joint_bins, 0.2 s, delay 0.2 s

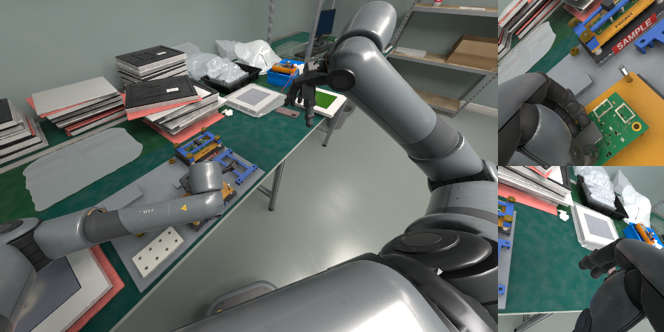R joints 25 71 3 133 67 -97 46, 504 -292 334, 0 0 -100, 100 0 0, 96, tips 17 -13 122, 29 106 123, 6 107 125, -18 107 121. L joints 56 41 -77 124 31 -109 119, 478 48 90, -1 1 -100, -85 -53 0, 20, tips 18 -28 123, 25 -65 124, 6 -63 124, -13 -40 59. Torso joints 594. Base. Camera 125 -23 596, 63 -19 -75, -29 -96 0

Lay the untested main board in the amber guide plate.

129 128 127 128 128 128 128 255 128 128 128 128 128 128 128 128 128 128 128 128 125 136 130 131 129 141 120 13 128 128 128 128 128 128 128 128 128 128 128 128 128 128 128 128
